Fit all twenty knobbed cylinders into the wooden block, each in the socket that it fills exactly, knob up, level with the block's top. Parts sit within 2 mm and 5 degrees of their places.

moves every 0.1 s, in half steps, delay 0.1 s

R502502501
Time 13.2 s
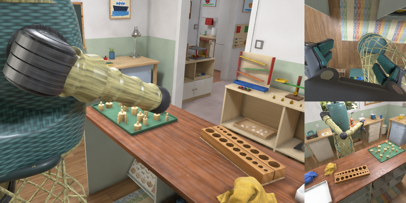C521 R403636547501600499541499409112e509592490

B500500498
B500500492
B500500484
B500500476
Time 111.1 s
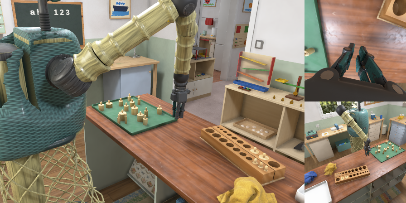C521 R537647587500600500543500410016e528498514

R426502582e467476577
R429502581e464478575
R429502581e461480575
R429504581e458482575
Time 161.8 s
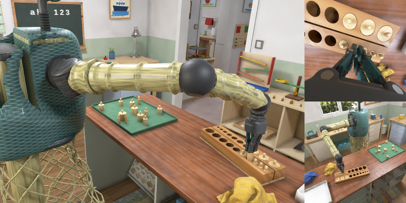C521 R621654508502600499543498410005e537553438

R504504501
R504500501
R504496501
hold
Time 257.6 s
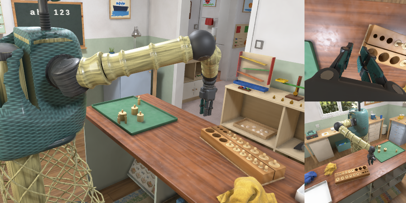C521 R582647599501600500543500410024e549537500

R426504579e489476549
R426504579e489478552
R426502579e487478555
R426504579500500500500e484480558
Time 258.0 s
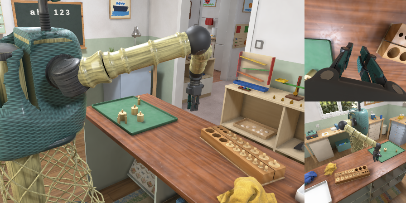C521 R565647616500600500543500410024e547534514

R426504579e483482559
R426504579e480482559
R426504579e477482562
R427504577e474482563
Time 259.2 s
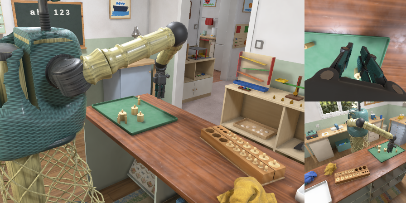C521 R514647668500600499543499410024e529535564

R427504577e452498564
R426504579e449500564
R426504579e446500562
R430504577e444500558
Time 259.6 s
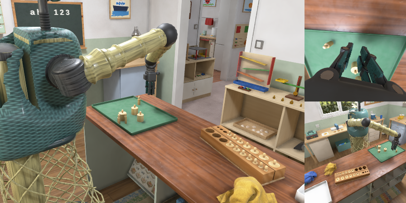C521 R495647687500600499543499410024e515539585

R434504572e446504556
R445510560e453506544
R458520545e463506534
R474536530e476512524
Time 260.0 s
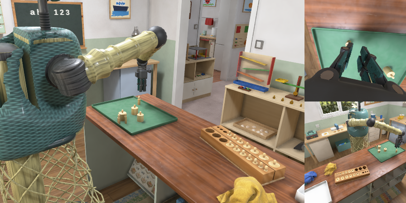C521 R483648700500600499543499410024e506543594

R488548516
R496546507
R500532503
R502516501
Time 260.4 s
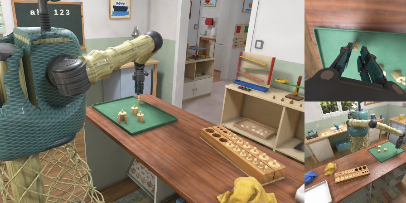C521 R479656704500600500543500410024e502550599

hold
R502504501
hold
hold
hold
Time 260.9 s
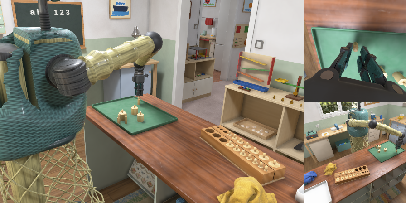C521 R478658704500600500543500410024e502550599

R503510503
R503518503
R503528503
R503532503
R503528503e503500497
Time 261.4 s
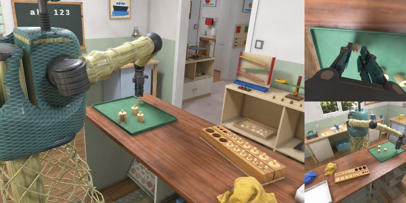C521 R479661704500600500543500410024e502553600

R503522503e501496498
Re504492495
hold
hold
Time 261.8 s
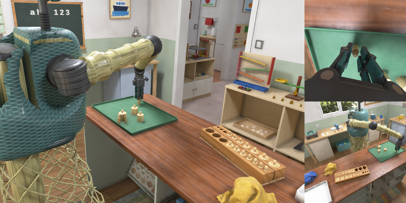C521 R479665704500600500543500410024e502556600

R502504501
hold
hold
R502504501500500500476
hold
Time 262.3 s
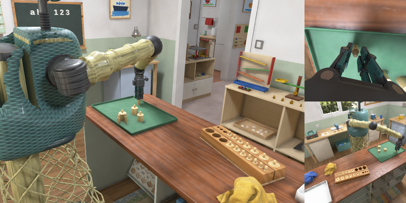C521 R479665704500600500543500410019e502555600

hold
hold
R503494503
R502480501
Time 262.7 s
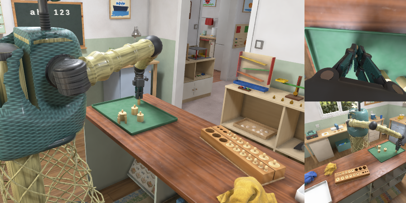C521 R479664704500600500543500410005e502555600

R510460495
R523440480
R540434463e538430451
R557442447e551436436
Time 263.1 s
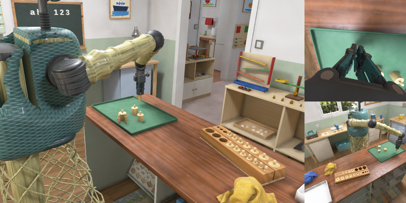C521 R483652700501600500543500410005e507545594

R569456436e553440430
R575468433e553444424
R576480428e553454421
R579486425e551460420
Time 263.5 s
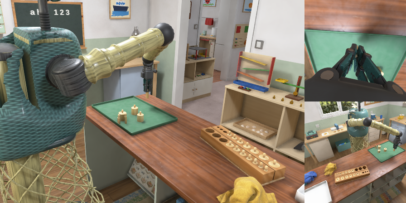C521 R499643685501600501543500410005e519536579

R580494424e548464420
R580496427e544468419
R577500427e541474419
R577502427e539476419
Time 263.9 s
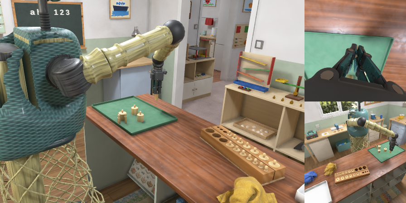C521 R514642670500600501543500410005e527533566

R579502428e536478420
R580504427e533478417
R579504428e530482417
R576502428e528484416
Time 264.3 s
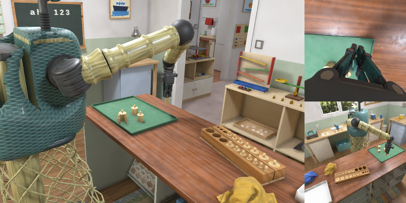C521 R533642651500600500543500410005e537531545

R577504427e526486416
R579504425e523486416
R579504425e520490416
R579502428e516490418
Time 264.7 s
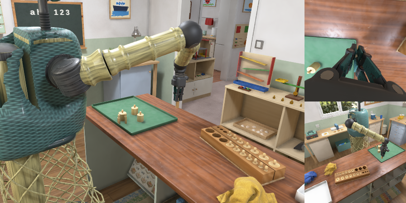C521 R548642636500600500543500410005e542531533

R579504428e514492420
R579502428e513494418
R577504427e510496421
R577504427e507496422
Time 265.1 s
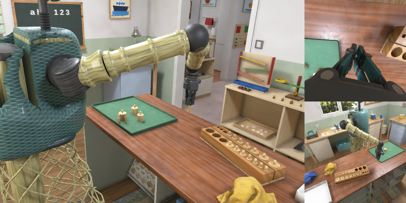C521 R565642619500600500543500410005e546533517

R579504428e506500423
R579504428499500502500e504500426
R579504428e502502428
R579506428e501502429
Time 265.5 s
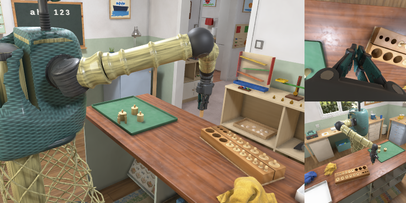C521 R584642600499600500543500410005e548536500

R577508427e500504433
R577508427e498506435
R575508433e496504441
R567510442e497504449
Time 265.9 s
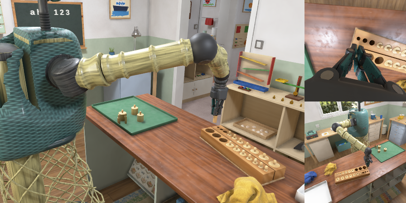C521 R601643584499600500543500410005e549540489

R553516451e497504458
R539522465e498504466
R526528480
R511528494
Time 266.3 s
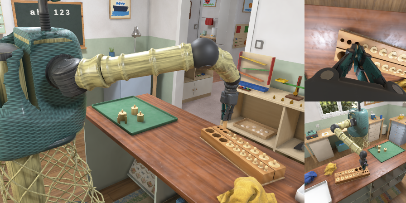C521 R610647575499600500543500410005e550544486

R504520501
R500510503
hold
hold
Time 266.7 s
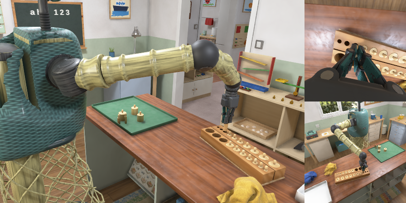C521 R610649575500600499543500410005e550545486

R503504503
hold
hold
R503504503
R503508503
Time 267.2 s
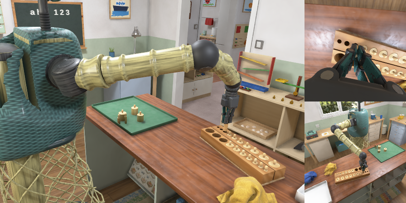C521 R610649575500600499543500410005e550545487

R502510504
R500510503
R502510501
R502510501
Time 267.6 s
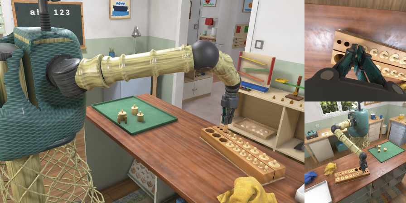C521 R610651575500600499543500410005e550545487

R503510503
R503512503
R500512503
R500512503
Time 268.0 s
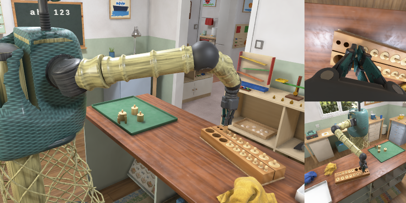C521 R610653575500600499543500410005e550546488

R502512501
R502514501
R502514501
R500514503
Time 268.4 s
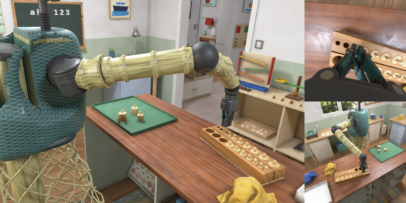C521 R610655575500600500543500410005e551547488

R500514503
R502514504
R503514503
R502514501
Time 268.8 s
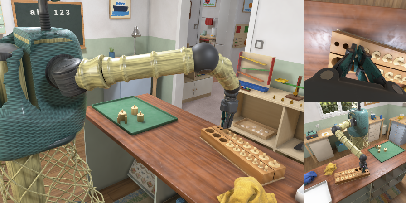C521 R610657575500600499543500410005e551548489

R502514501
R500514503
R500514503
R502514501
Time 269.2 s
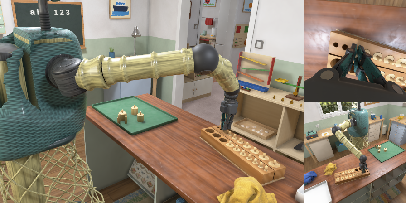C521 R610660575500600499543499410005e551549489

R503514503
R503514503
R502514504
R500512503
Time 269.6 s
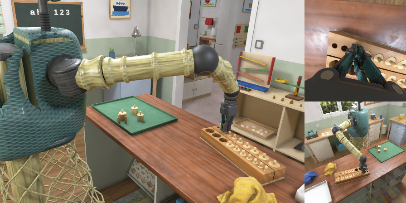C521 R610662575500600499543500410005e551550490

R502508501
hold
hold
R502504501500500500518
hold
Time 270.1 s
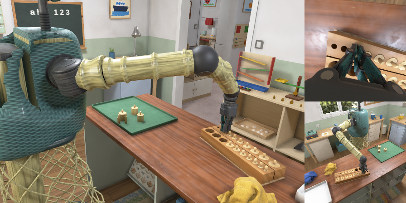C521 R610663575500600500543500410005e551550490

hold
hold
hold
hold
R502486504
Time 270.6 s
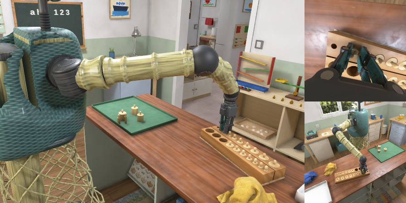C521 R610663575500600500543500410024e551550490

R502468504
R499446504
R493434505e488458463
R475446513
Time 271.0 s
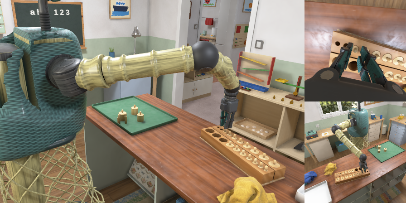C521 R610651576500600500543500410024e550545488

R457472521
R433490534
R412498543e489464488
R403500548e491468492
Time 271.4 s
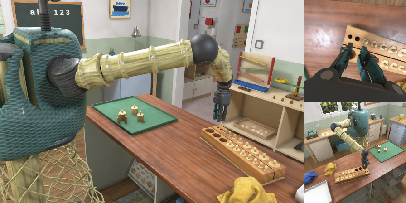C521 R595647582500600500543500410024e548538487

R401502546e492468501
R401504546e491468508
R401504549e489466512
R401504549e491470516
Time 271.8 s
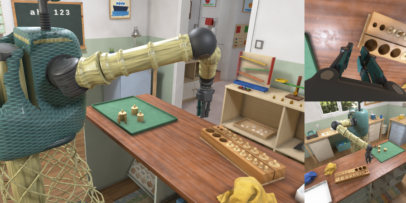C521 R573647592500600500543500410024e547533493

R403502548e492470522
R401504546e489468528
R401504546e488468535
R401504546e488470538
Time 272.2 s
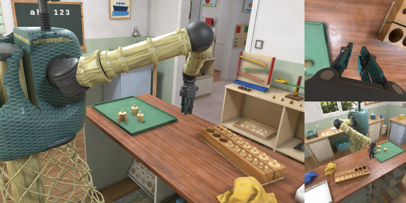C521 R550647602500600500543500410024e546528502

R403502548e487470542
R403504548e485472548
R403504548e484472552
R400502548e481472555
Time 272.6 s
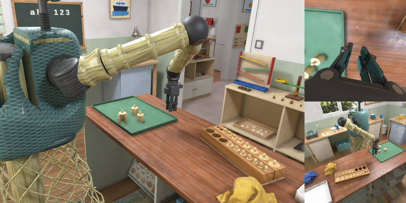C521 R531647611500600500543500410024e544525512

R400502548e478472558
R403504548e476472561
R403504548e473472564
R405504545e471476567
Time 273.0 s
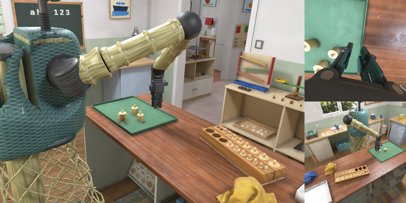C521 R505647623500600500543500410024e538521532

R409504543500500500500e468480567
R423508536e471484557
R440516530e475490547
R464534519e484502537
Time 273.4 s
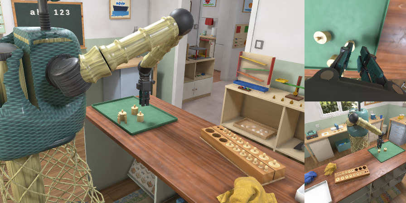C521 R488648631500600500543500410024e532520546

R482550511e493512529
R495546506e497510519
R500532503e498504509
R502518501
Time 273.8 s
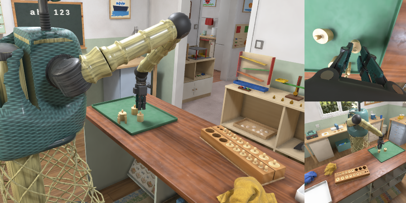C521 R485657632500600500543500410024e532524552

hold
hold
R502510501
R500518500
R500526500
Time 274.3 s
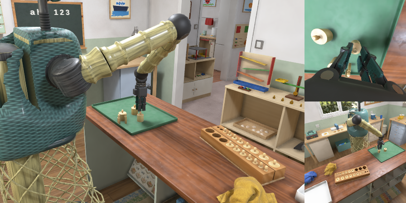C521 R485659632500600500543500410024e532526553

R502532501
R500530503
R500522503e500500503
R502512501
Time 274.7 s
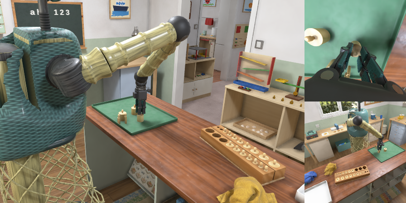C521 R485664632500600500543500410024e532528555

hold
hold
hold
R502502501500500500476
hold
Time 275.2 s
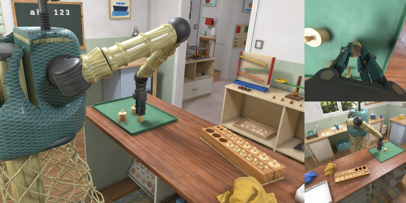C521 R485665632500600500543500410024e532529555

hold
hold
hold
hold
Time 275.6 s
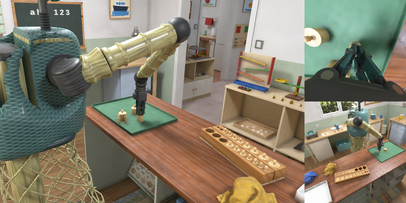C521 R485665632500600500543500410006e532529555

R502496501
R503482503
R511460496
R522442487e504450447
R539436473e512454425
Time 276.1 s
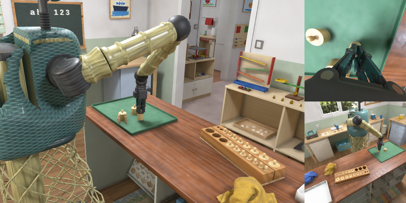C521 R486658631500600500543500410006e532524550

R561442460e518456409
R573456453e519464402
R580468448e519472400
R583478445e517480401
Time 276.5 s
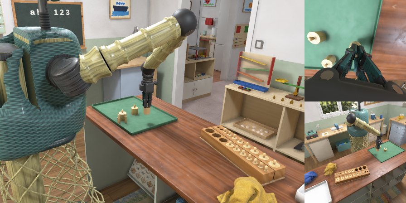C521 R500646621500600500543501410006e538519529

R586486445e515486404
R587492443e512492404
R586494445e511496406
R586498445e508498409
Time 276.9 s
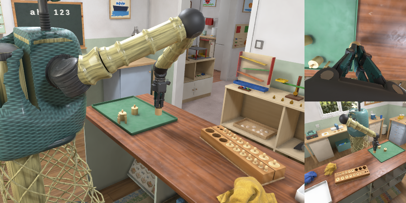C521 R516643610500600500543501410006e541519514

R586502445e505502412
R586502445e503504412
R587502443500500500500e500504415
R587502443e497506418
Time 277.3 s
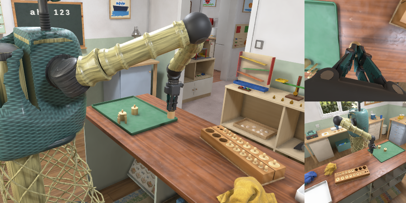C521 R538642595500600500543501410006e544523492

R587504443e496508419
R587504443e495512424
R586502445e492508427
R586504445e492514430
